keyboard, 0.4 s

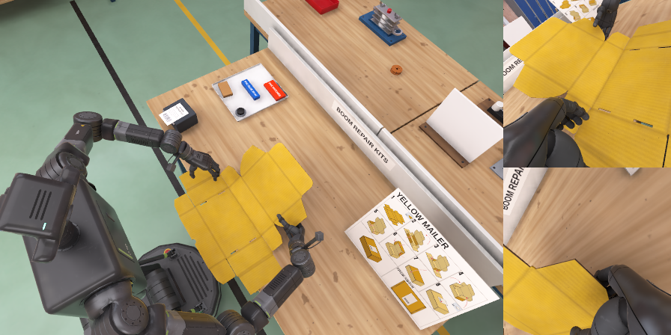R 142 1169 398, -57 16 80, 59 76 27, 52, tips 15 14 124, 21 80 125, 4 81 126, -12 81 122, -28 83 109. L -182 1200 583, 1 99 -16, -100 3 9, 78, tips 15 0 124, 21 -93 126, 4 -93 125, -12 -94 122, -28 -94 107. Base. Camera 2060, 1 89 46, 100 -1 0

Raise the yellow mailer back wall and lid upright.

R> a1 L> a23 f26 w37 k3 q15 j1
